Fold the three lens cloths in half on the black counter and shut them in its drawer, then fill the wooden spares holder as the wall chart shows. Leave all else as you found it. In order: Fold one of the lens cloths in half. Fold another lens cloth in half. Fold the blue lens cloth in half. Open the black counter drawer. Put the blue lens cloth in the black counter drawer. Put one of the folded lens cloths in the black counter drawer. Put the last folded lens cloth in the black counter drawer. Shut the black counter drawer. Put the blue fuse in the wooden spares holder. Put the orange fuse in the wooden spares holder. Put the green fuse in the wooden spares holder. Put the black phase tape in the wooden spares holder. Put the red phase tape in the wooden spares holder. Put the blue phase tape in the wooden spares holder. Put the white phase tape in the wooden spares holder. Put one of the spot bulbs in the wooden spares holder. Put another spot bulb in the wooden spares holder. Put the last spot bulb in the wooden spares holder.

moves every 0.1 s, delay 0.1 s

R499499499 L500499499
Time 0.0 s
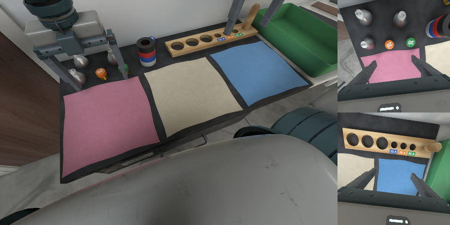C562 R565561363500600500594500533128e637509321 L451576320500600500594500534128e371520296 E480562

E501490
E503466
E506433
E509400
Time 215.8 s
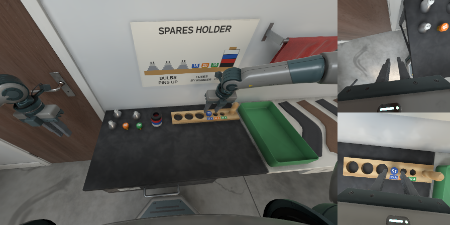C550 R560636371499597525600501501050e632538321 L384627329501600501600499503026e337552257 E496550

R465482479495518504500e477489517
R460485478495518504500e472490520
R455487477494518503500
R453490479494518503500
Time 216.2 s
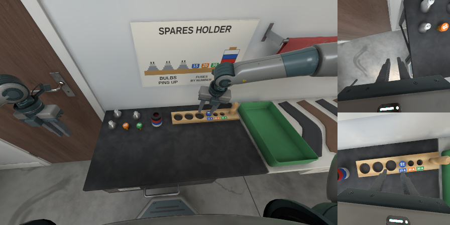C550 R549631365499598519598505480050e625534326 L384628329501600501600499503026e337552257 E496550

R453492482495519503500
R455495485495519503500
R457496488496519503500e459500521
R457497490497519502500e458499520
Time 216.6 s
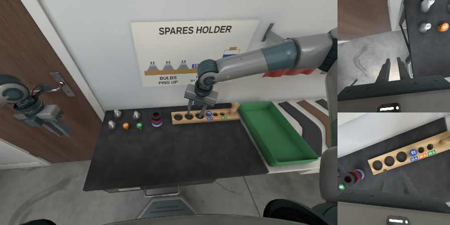C550 R534628359500599513591506459050e613533334 L384628329501600501600499503026e337552257 E496550

R456497491497519502500e455500519
R454497491497519502500e456501517
R453498492497519502500e454502516
R452498492498519501500
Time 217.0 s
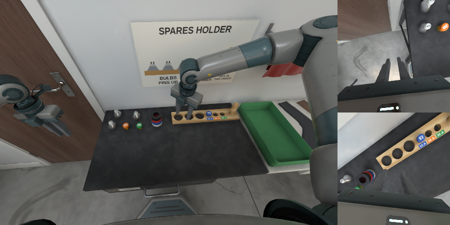C550 R518627356500600509579505439050e598532340 L384628329501600501600499503026e337552257 E496550

R452498492498519501500
R451498492498519501500
R451498493497519502500
R450498493497519502500
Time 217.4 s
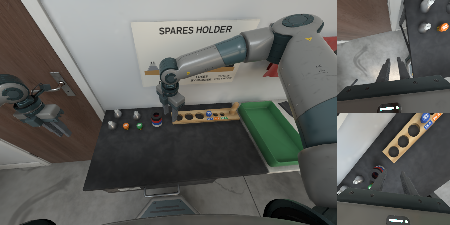C550 R502627353502600506563504422050e582533345 L384628329501600501600499503026e337552257 E496550

R451499494498519502500
R452499494498519502500e453503503
R452499494498519502500e453503501
R453499495498518501500e455506500
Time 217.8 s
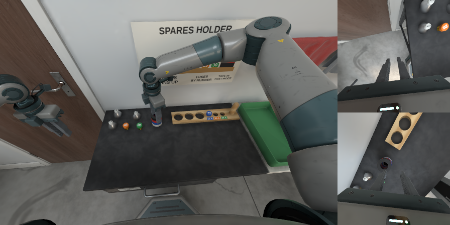C550 R485626352501600502544502410050e566535347 L384627329501600501600499503026e337552257 E496550

R454501496499515501500e456510499
R455505498499512501500e454509497
R456510500500510501500e456514496
R457514502500509501500e454515494
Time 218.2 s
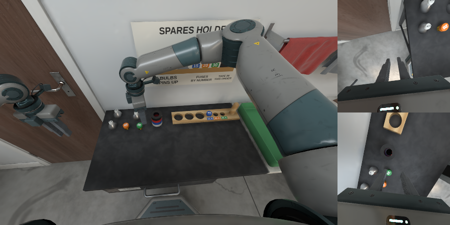C550 R469627351500600500526500403050e550537347 L384627329501600501600499503026e337552257 E496550

R459518503501508501500e456518493
R462519504501508501500e460519492
R467518504501507501500
R473517503501506501500
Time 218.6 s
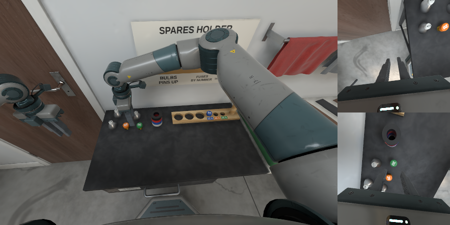C550 R454633352500600500516500401050e536542345 L384627329501600501600499503026e338552257 E496550

R478514503501505500500
R483511502
R488507502501502500500
R492504500
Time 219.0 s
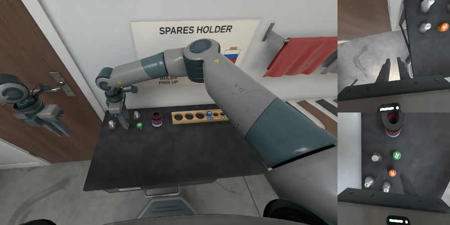C550 R445638353501600500509500400050e527547342 L384627329501600501600499503026e338552257 E496550

R496502500500501501500
hold
hold
hold
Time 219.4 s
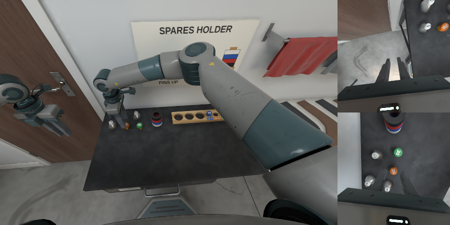C550 R443640354500600500508500400050e524548342 L384627329501600501600499503026e338552257 E496550

hold
hold
R502498499
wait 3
R501501499
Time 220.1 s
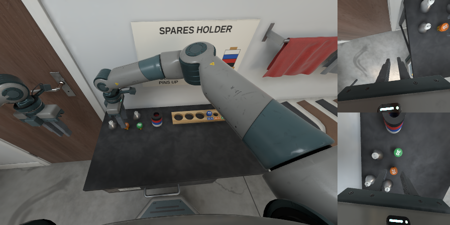C550 R443640354500600500508500400050e525548342 L384627329501600501600499503026e338552257 E496550

R502503499
R502507499
R502509499
R501510499
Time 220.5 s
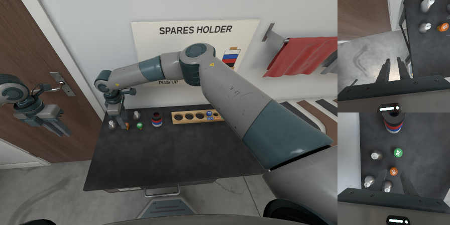C550 R443641354500600500508500400050e525549342 L384627329501600501600499503026e338552257 E496550

R501510499
R501511499
R501511499
R501509499
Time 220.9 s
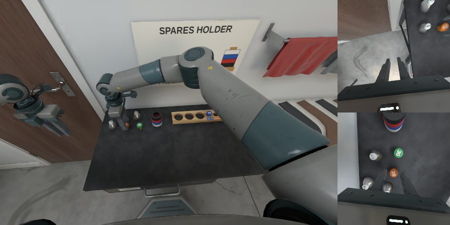C550 R443645354500600500508500400050e524552342 L384627329501600501600499503026e338552257 E496550

R501506499
R501503499
hold
hold
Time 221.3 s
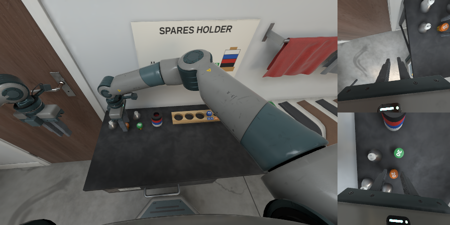C550 R443648354500600500508500400050e524553341 L384627329501600501600499503026e338552257 E496550

hold
R501499499501500500496
hold
R501499499500500500496
hold
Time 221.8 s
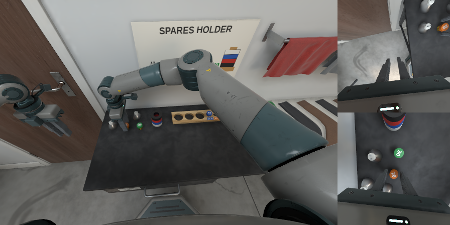C550 R443648354500600500508500400046e524553341 L384627329501600501600499503026e338552257 E496550

R501499499500500500496
hold
R501499499500500500496
hold
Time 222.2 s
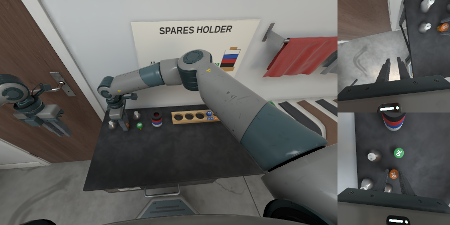C550 R443648354500600500508500400038e524553341 L384627329501600501600499503026e338552257 E496550

R501499499500500500496
hold
R501499499500500500496
hold
hold
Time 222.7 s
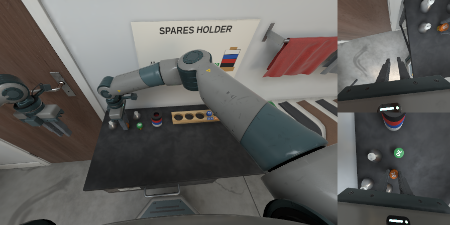C550 R443648354500600500508500400030e524554341 L384627329501600501600499503026e338552257 E496550

hold
R502497499
R502494499
R502488498
R503483498
R505477497
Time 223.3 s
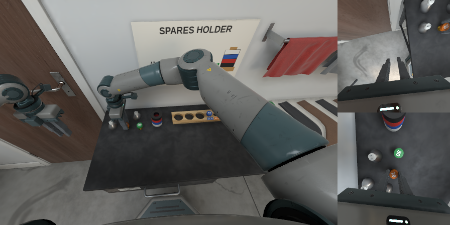C550 R444646353500600500508500400030e524553341 L384627329501600501600499503026e338552257 E496550

R507474496
R510473495
R514474495
R523476494
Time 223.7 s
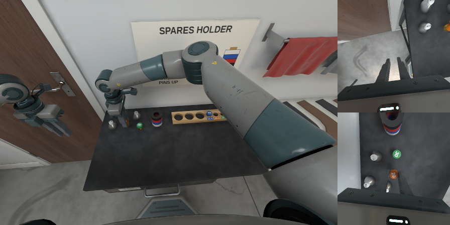C550 R445639353500600500508500400030e527547342 L384627329501600501600499503026e338552257 E496550

R532477494
R542479494
R549480494
R555483494
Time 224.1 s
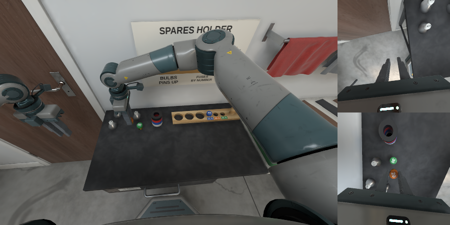C550 R455631351500600501508501400030e537540345 L384627329501600501600499503026e338552257 E496550

R557486495
R557490496
R556493498e550490501
R553496500e548491499
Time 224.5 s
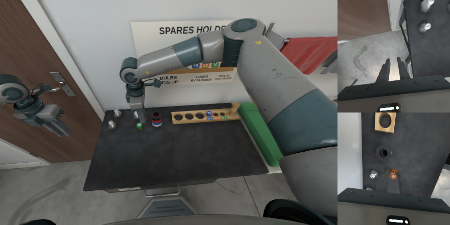C550 R473626349500600501508501400030e555535347 L384627329501600501600499503026e337552257 E496550

R552498503
R550500504
R550500506
R550501507
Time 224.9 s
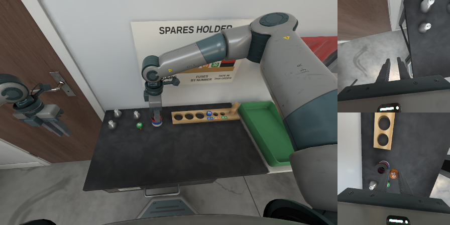C550 R490625350500600500508500400030e572533347 L384627329501600501600499503026e337552257 E496550

R551501509
R551501510
R551501511e545499488
R550501511
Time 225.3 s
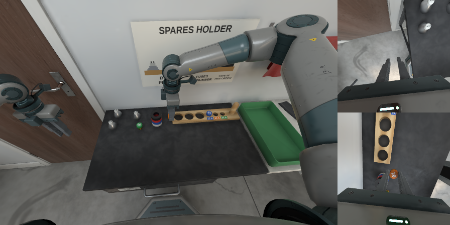C550 R507626353500600500508500400030e588533344 L384627329501600501600499503026e337552257 E496550

R550502512
R550503512
R550503512
R550502512
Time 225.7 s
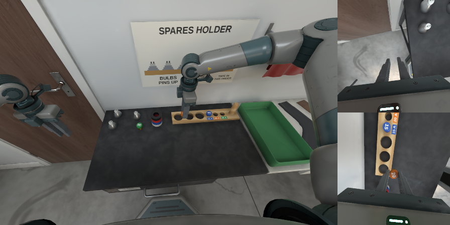C550 R524627358500600500508500400030e603534339 L384628329501600501600499503026e337552257 E496550

R549502512e537501481
R549503512
R548504512
R548506512
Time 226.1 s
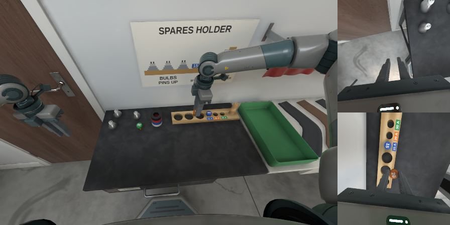C550 R540628362500600500508500400030e616535332 L384628329501600501600499503026e337552257 E496550

R548508513
R548509514
R547510514e523507483
R544510513e519505485
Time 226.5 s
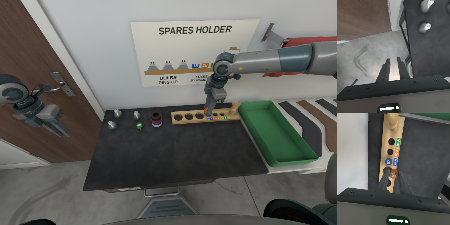C550 R556631367500600500508500400030e627537325 L384628329501600501600499503026e337552257 E496550

R540510512
R535508511
R530508510
R524506508
